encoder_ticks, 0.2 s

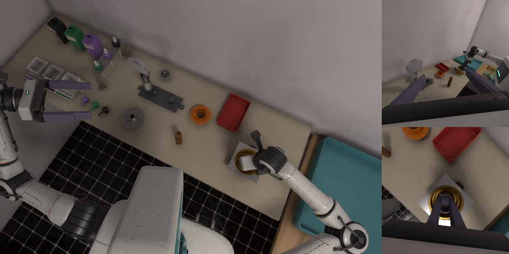R joints 81 51 -71 121 -95 96 39, 419 -182 73, 15 9 -98, 49 -87 0, 23. L joints -4 68 54 99 -46 93 -17, 365 384 329, 47 -83 -30, -76 -55 35, 128. Torso joints 309. Camera 158 -24 992, 33 11 -94, 34 -94 1
2969,2628,1244,3426,968,3136,2493,23,2002,2827,2667,3178,1523,3110,1854,128,309

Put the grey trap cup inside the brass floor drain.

2960,2629,1240,3428,959,3129,2491,27,2002,2826,2667,3178,1523,3110,1854,128,309
